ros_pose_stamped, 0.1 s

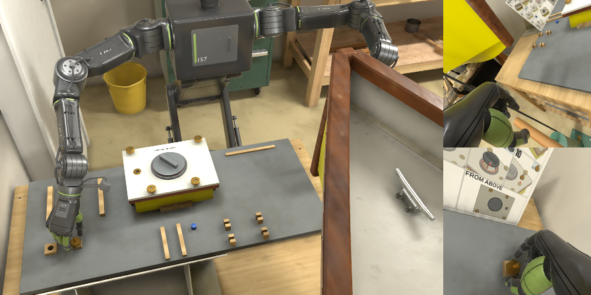R 605 -531 46, 0 1 -100, 86 -51 0, 23, tips 15 21 124, 16 73 125, 6 44 74, -10 40 66, -22 39 60. L 476 377 192, 1 0 -100, -80 60 -1, 22, tips 15 -21 124, 15 -73 125, 7 -43 74, -10 -40 66, -21 -39 60. Base. Camera 1373 -308 1095, -69 18 -70, 25 97 1
right_pose: {position: {x: 0.6049, y: -0.5310, z: 0.0456}, orientation: {x: -0.869, y: -0.495, z: -0.003, w: 0.001}}
right_gripper: {position: 0.0225}
right_thumb: {thumb_x: 0.0147, thumb_y: 0.0208, thumb_z: 0.1241}
right_index: {index_x: 0.0156, index_y: 0.0731, index_z: 0.1252}
right_middle: {middle_x: 0.0062, middle_y: 0.0435, middle_z: 0.0742}
right_ring: {ring_x: -0.0097, ring_y: 0.0400, ring_z: 0.0661}
right_little: {little_x: -0.0217, little_y: 0.0390, little_z: 0.0598}
left_pose: {position: {x: 0.4760, y: 0.3771, z: 0.1919}, orientation: {x: -0.449, y: 0.893, z: -0.003, w: 0.002}}
left_gripper: {position: 0.0222}
left_thumb: {thumb_x: 0.0153, thumb_y: -0.0209, thumb_z: 0.1243}
left_index: {index_x: 0.0149, index_y: -0.0731, index_z: 0.1254}
left_middle: {middle_x: 0.0067, middle_y: -0.0431, middle_z: 0.0743}
left_ring: {ring_x: -0.0097, ring_y: -0.0401, ring_z: 0.0661}
left_little: {little_x: -0.0210, little_y: -0.0394, little_z: 0.0598}
base: {forward: 0.0000, left: 0.0000, turn_left: 0.000}

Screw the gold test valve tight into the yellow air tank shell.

right_pose: {position: {x: 0.6048, y: -0.5311, z: 0.0418}, orientation: {x: -0.869, y: -0.495, z: -0.004, w: 0.001}}
right_gripper: {position: 0.0227}
right_thumb: {thumb_x: 0.0142, thumb_y: 0.0208, thumb_z: 0.1243}
right_index: {index_x: 0.0155, index_y: 0.0733, index_z: 0.1252}
right_middle: {middle_x: 0.0057, middle_y: 0.0435, middle_z: 0.0740}
right_ring: {ring_x: -0.0093, ring_y: 0.0401, ring_z: 0.0658}
right_little: {little_x: -0.0215, little_y: 0.0390, little_z: 0.0599}
left_pose: {position: {x: 0.4757, y: 0.3769, z: 0.1921}, orientation: {x: -0.450, y: 0.893, z: -0.004, w: 0.002}}
left_gripper: {position: 0.0219}
left_thumb: {thumb_x: 0.0150, thumb_y: -0.0202, thumb_z: 0.1243}
left_index: {index_x: 0.0149, index_y: -0.0728, index_z: 0.1254}
left_middle: {middle_x: 0.0066, middle_y: -0.0431, middle_z: 0.0745}
left_ring: {ring_x: -0.0097, ring_y: -0.0406, ring_z: 0.0655}
left_little: {little_x: -0.0208, little_y: -0.0394, little_z: 0.0599}
